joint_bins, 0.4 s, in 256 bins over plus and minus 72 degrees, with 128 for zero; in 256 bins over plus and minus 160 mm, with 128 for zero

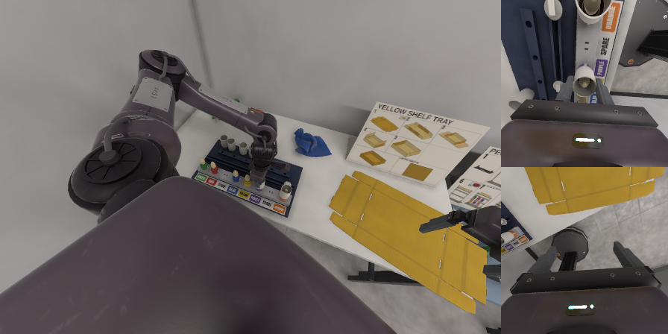R joints -46 134 50 112 -73 24 149, 452 -239 1140, 0 0 -100, 0 -100 0, 110. L joints 87 59 -117 114 -63 -13 73, 376 256 911, 0 0 -100, -93 -36 0, 41. Torso joints 842. Base. Head 44 57. Camera 106 49 1540, 39 38 -84, 69 -72 0

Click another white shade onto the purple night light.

128 129 128 127 128 128 128 255 126 127 128 125 130 128 127 72 128 128 128 128 128 128
